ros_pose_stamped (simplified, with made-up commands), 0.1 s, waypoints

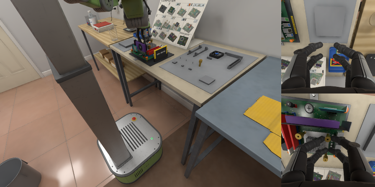R 394 179 870, 0 0 -100, -9 100 0, 15, tips 18 -15 146, 18 15 146, -18 8 144, -18 -8 145. L 460 398 952, 0 0 -100, 4 100 0, 28, tips 18 22 146, 18 -22 147, -18 -23 147, -18 22 146. Base. Camera -132 -549 1193, 37 65 -66, 80 -59 -13
right_pose: {position: {x: 0.3936, y: 0.1793, z: 0.8704}, orientation: {x: 0.045, y: -0.999, z: 0.000, w: 0.001}}
right_gripper: {position: 0.0145}
right_thumb: {thumb_x: 0.0183, thumb_y: -0.0155, thumb_z: 0.1464}
right_index: {index_x: 0.0184, index_y: 0.0150, index_z: 0.1457}
right_middle: {middle_x: -0.0184, middle_y: 0.0077, middle_z: 0.1444}
right_ring: {ring_x: -0.0184, ring_y: -0.0076, ring_z: 0.1447}
left_pose: {position: {x: 0.4601, y: 0.3984, z: 0.9517}, orientation: {x: -0.020, y: -1.000, z: -0.001, w: 0.000}}
left_gripper: {position: 0.0279}
left_thumb: {thumb_x: 0.0184, thumb_y: 0.0220, thumb_z: 0.1463}
left_index: {index_x: 0.0184, index_y: -0.0219, index_z: 0.1469}
left_middle: {middle_x: -0.0184, middle_y: -0.0226, middle_z: 0.1466}
left_ring: {ring_x: -0.0184, ring_y: 0.0224, ring_z: 0.1465}
base: {forward: 0.0000, left: 0.0000, turn_left: 0.000}

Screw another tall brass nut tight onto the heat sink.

right_pose: {position: {x: 0.3928, y: 0.1849, z: 0.8704}, orientation: {x: 0.195, y: -0.981, z: 0.000, w: 0.002}}
right_gripper: {position: 0.0115}
right_thumb: {thumb_x: 0.0182, thumb_y: -0.0126, thumb_z: 0.1452}
right_index: {index_x: 0.0184, index_y: 0.0120, index_z: 0.1449}
right_middle: {middle_x: -0.0184, middle_y: 0.0076, middle_z: 0.1444}
right_ring: {ring_x: -0.0184, ring_y: -0.0072, ring_z: 0.1445}
left_pose: {position: {x: 0.4601, y: 0.3980, z: 0.9519}, orientation: {x: -0.018, y: -1.000, z: -0.001, w: 0.000}}
left_gripper: {position: 0.0270}
left_index: {index_x: 0.0184, index_y: -0.0213, index_z: 0.1468}
left_middle: {middle_x: -0.0184, middle_y: -0.0227, middle_z: 0.1466}
left_ring: {ring_x: -0.0184, ring_y: 0.0215, ring_z: 0.1464}
base: {forward: 0.0004, left: 0.0000, turn_left: 0.000}
